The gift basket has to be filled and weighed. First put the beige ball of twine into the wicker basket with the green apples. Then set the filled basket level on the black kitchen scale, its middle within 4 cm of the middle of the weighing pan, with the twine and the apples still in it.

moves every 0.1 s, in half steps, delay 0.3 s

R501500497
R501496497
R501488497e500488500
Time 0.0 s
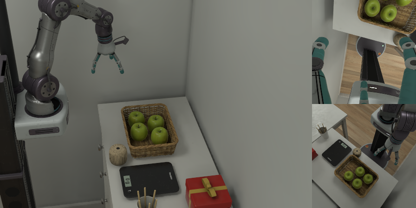C536 R454749659508599507493508401119t500431623i559534623m441534623e413666619

R501474497e500474500
R501462497e501460502
R501452497e500456500
R501444497e496454497
R501446497e496456497
R501452497e500456500
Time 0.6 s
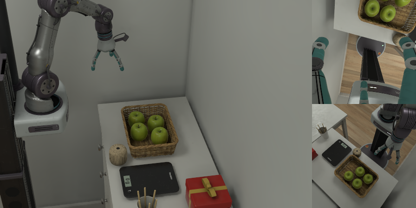C536 R454745659508599507493508401119t500431623i559534623m441534623e413662619

R501456497e501456502
R501456497e501456502
R501458497e501456502
R500456496e500456500
R500458496e501456502
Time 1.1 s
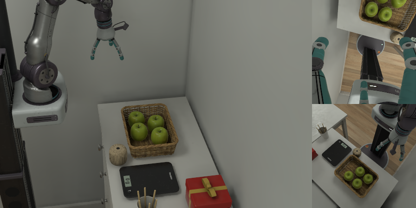C536 R454732659508599507493508401119t500431623i559534623m441534623e413651619

R501456497e501456502
R501456497e501456502
R501454497e500456500
R501456497e500456500
R501458497e501456502
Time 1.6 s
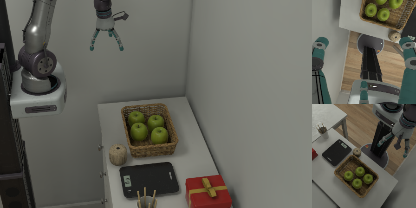C536 R454721659508599507493508401119t500431623i559534623m441534623e413640619

R501456497e501456502
R501456497e501456502
R501460497e501456502
R501472497e504462504
R501484497e504476503
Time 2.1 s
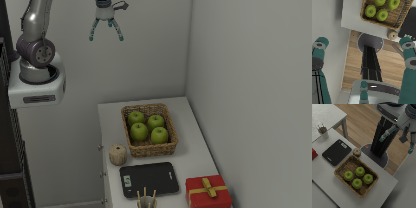C536 R454710659508599507493508401119t500431623i559534623m441534623e413629619

hold
hold
R520528490503498496500t500502500i498499500m502499500
R539560485505496493500t500512500i490494500m510494500
R554586478505492488500m510494500
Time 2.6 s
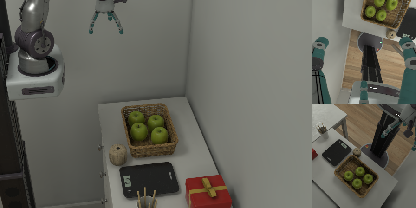C536 R454704659508599507493508401119t500431623i559534623m441534623e414621619

R556596474506490486500t500510499i491495499m509495499
R553602467505488484500t500500501i497498501m503498501
R546606461505488484500t500510501i485491501m515491501
R536608455503486483500t500499500i499499500m501499500
R529610450502486481500t500500499
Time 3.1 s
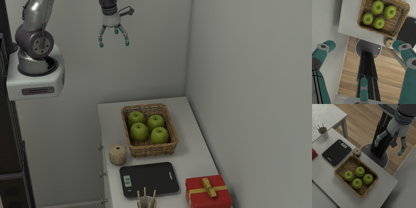C536 R463719656514598511498511401100t500443623i549528623m451528623e422625623

R520608445502486481500t500500499i499499499m501499499
R511608441501488479500t500501499i503502499m497502499
R500606437499488480500
R494604434497488481500t500499500
R486602431495490482500
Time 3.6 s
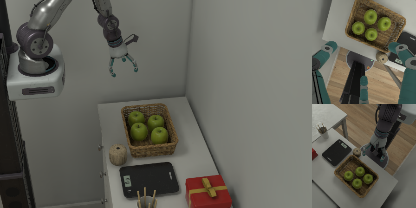C536 R472747647526595515511512401091t500445624i544526624m456526624e441638628

R478600430495492482500
R471596429495494480500
R464592429493496481500
R458590425492498484500
R453588425492500484500
